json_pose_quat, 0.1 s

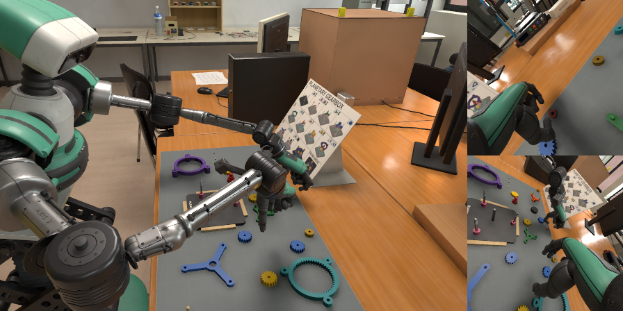R 599 -189 861, 0 0 -100, 55 83 0, 63, tips 14 7 124, 24 86 126, 6 86 125, -10 40 66, -21 39 59. L 749 28 769, 3 -2 -100, -94 34 -3, 19, tips 17 -23 106, 17 -70 108, 6 -44 74, -10 -40 66, -22 -39 60. Base. Camera 401 -784 1377, 16 86 -49, 98 -17 2
{"right": {"position": [0.599, -0.189, 0.861], "rotation": [0.002, -0.289, -0.957, -0.001], "gripper": 0.063, "thumb": [0.014, 0.007, 0.124], "index": [0.024, 0.086, 0.126], "middle": [0.006, 0.086, 0.125], "ring": [-0.010, 0.040, 0.066], "little": [-0.021, 0.039, 0.059]}, "left": {"position": [0.749, 0.028, 0.769], "rotation": [0.007, -0.573, 0.820, -0.015], "gripper": 0.019, "thumb": [0.017, -0.023, 0.106], "index": [0.017, -0.070, 0.108], "middle": [0.006, -0.044, 0.074], "ring": [-0.010, -0.040, 0.066], "little": [-0.022, -0.039, 0.060]}, "base": [0.000, 0.000, 0.000]}

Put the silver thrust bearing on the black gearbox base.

{"right": {"gripper": 0.064, "thumb": [0.015, 0.007, 0.124]}, "left": {"position": [0.750, 0.027, 0.752], "rotation": [0.007, -0.573, 0.819, -0.016], "index": [0.017, -0.071, 0.107]}}
